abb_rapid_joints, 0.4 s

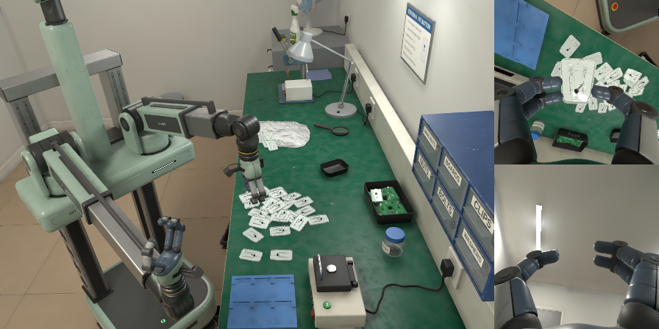R joints -1 74 259 0 106 -62, 702 -162 1174, -1 0 100, -48 88 -1, 46, tips 0 -32 130, 12 30 130, -12 31 131. L joints 6 101 109 0 -101 -28, 567 221 970, 0 0 -100, -93 38 0, 38, tips 0 29 129, 12 -27 130, -12 -27 131. Torso joints 607. Camera 1337 -422 1738, -65 53 -54, 67 73 -9
T_ROB_R: MoveAbsJ [-0.6,74.1,259.1,-0.2,106.3,-61.8], vmax, fine, tool0;
T_ROB_R: g_MoveTo 46.2;
T_ROB_R: Set_thumb [0.0,-32.5,129.6];
T_ROB_R: Set_index [11.5,30.4,130.3];
T_ROB_R: Set_middle [-11.5,31.2,130.9];
T_ROB_L: MoveAbsJ [5.7,100.7,108.5,0.2,-100.6,-27.9], vmax, fine, tool0;
T_ROB_L: g_MoveTo 38.0;
T_ROB_L: Set_thumb [0.0,28.6,129.4];
T_ROB_L: Set_index [11.5,-26.6,130.4];
T_ROB_L: Set_middle [-11.5,-26.5,130.8];
Set_torso [607.1];

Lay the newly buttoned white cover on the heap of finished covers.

T_ROB_R: MoveAbsJ [0.6,75.8,259.2,-0.3,104.5,-61.6], vmax, fine, tool0;
T_ROB_R: g_MoveTo 46.3;
T_ROB_R: Set_thumb [0.0,-32.4,129.8];
T_ROB_R: Set_index [11.5,31.1,130.4];
T_ROB_R: Set_middle [-11.5,31.0,130.9];
T_ROB_L: MoveAbsJ [17.3,93.4,82.0,0.0,-93.6,-29.0], vmax, fine, tool0;
T_ROB_L: g_MoveTo 23.4;
T_ROB_L: Set_thumb [0.0,21.6,126.4];
T_ROB_L: Set_index [11.5,-22.1,129.2];
T_ROB_L: Set_middle [-11.5,-20.5,128.7];
